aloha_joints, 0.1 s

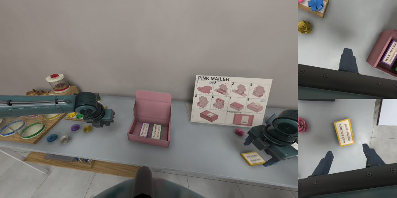R joints 80 100 -96 125 73 -80 111, 288 -467 86, 1 -17 -98, -99 -11 0, 74. L joints 100 51 -111 121 68 -69 76, 449 195 113, 34 0 -94, 0 -100 0, 0. Torso joints 383. Base. Camera 115 -4 524, 79 -3 -61, -4 -100 0
[1.740, 0.893, -1.941, 2.120, 1.187, -1.209, 1.321, 0.00, 1.402, 1.754, -1.667, 2.183, 1.277, -1.404, 1.940, 0.67, 0.383, 0.000, 0.000, 0.000]

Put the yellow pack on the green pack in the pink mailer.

[1.742, 0.893, -1.940, 2.121, 1.189, -1.212, 1.320, 0.00, 1.402, 1.759, -1.666, 2.176, 1.281, -1.408, 1.932, 0.67, 0.383, 0.000, 0.000, 0.000]
